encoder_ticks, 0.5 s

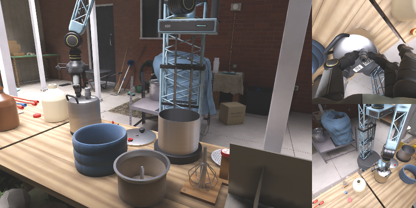R joints 37 65 -9 96 22 22 88, 541 -464 227, 0 0 -100, -86 -51 0, 23, tips 0 -25 175, 30 101 173, 0 21 177, -30 104 173. Torso joints 822. Camera 1492 297 507, -91 -29 -29, -31 95 1
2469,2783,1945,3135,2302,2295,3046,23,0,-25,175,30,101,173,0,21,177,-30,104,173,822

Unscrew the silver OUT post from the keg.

2502,2780,1986,3134,2209,2287,2878,25,0,-26,175,30,105,171,0,22,177,-30,106,171,822
